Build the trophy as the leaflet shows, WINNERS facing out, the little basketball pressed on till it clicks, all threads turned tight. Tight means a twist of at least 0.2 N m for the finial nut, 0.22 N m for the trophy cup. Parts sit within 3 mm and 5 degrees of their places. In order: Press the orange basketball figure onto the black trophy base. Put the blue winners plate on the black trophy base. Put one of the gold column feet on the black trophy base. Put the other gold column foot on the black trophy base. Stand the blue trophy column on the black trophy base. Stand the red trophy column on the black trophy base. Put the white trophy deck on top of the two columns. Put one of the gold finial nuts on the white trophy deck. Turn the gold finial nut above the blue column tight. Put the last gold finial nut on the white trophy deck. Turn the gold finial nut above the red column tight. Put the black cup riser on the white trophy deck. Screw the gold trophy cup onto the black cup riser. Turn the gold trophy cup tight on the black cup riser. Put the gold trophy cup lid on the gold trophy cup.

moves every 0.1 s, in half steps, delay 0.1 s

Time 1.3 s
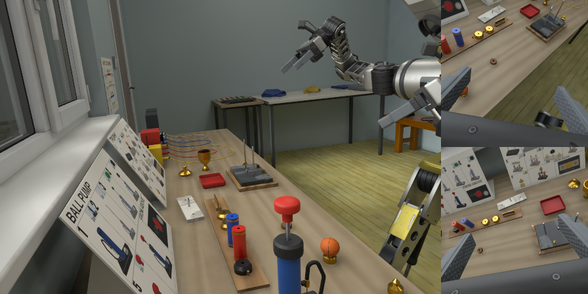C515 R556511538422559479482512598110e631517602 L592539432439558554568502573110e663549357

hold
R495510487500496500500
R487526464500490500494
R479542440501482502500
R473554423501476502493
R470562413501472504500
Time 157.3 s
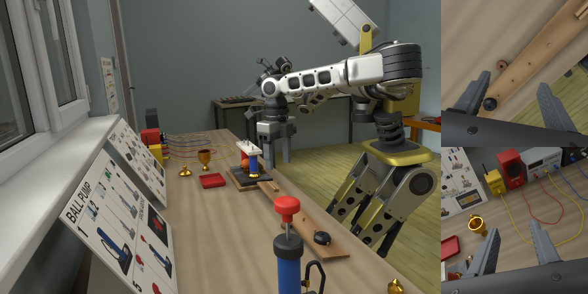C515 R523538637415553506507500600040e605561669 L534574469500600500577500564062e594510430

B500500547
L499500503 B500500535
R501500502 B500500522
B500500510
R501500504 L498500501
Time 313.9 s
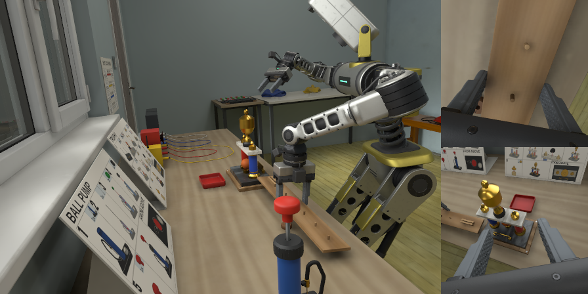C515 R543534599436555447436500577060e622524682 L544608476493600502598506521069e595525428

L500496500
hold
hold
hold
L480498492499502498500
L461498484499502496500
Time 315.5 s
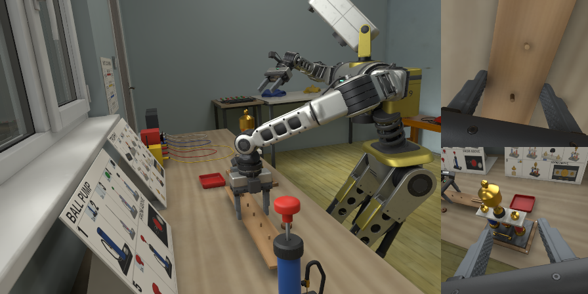C515 R543534599436556447436500577060e622524682 L511609463500600501598500519069e574526440

L433510472
L445510477
L467518484
L487524494
L497520499
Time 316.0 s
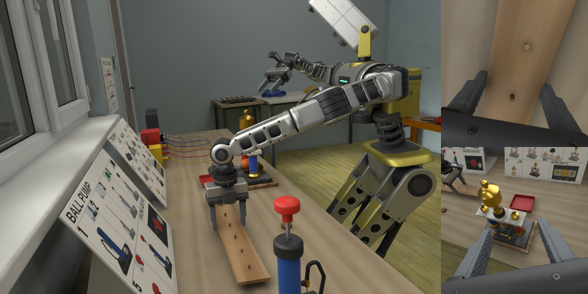C515 R543534599436556447436500577060e622524682 L496611456500600501598500519069e564533453

L500512500
hold
L500504500
hold
hold
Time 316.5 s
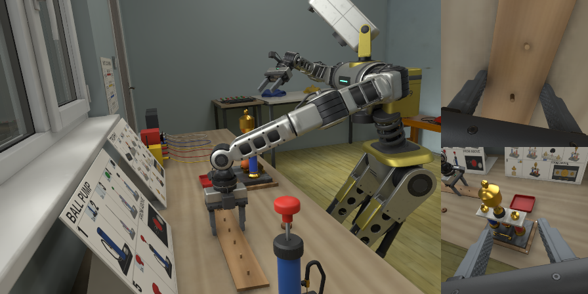C515 R543534599436555447436500577060e622524682 L495615456500600500598500519069e563535454

L500502500
L500502500500500500519
hold
L500500500
hold
L499496498
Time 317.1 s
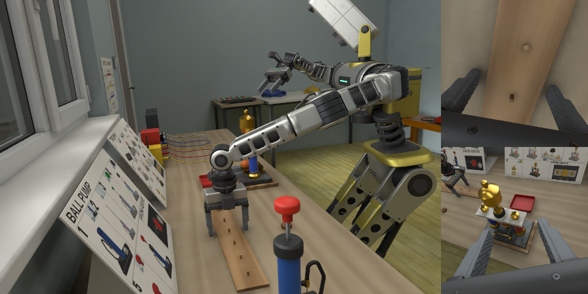C515 R543534599436556447436500577060e622524682 L495615456500600500598500519088e563535454

L499480498
L502462499
L510448503
L520440508
Re498500501 L538436512e534450458
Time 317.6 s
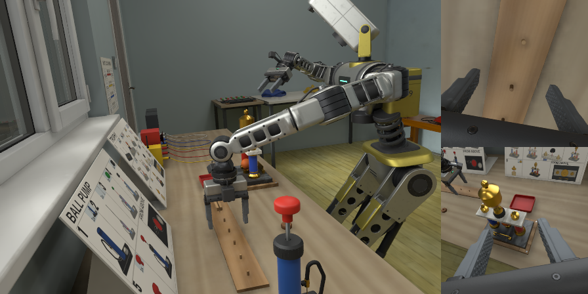C515 R543534599436555447436500577060e622524682 L496608456500600500598500519088e565530451

L553436518
L557440518
L552446516
L536462513
L522478507
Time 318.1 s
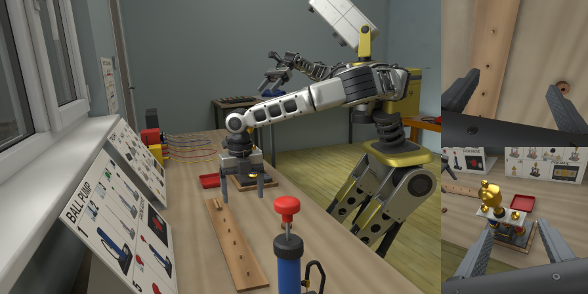C515 R543534599436555447436500577060e622524682 L509592460499600500598501519088e576519440

L512490504
L505494502
hold
hold
L500500500
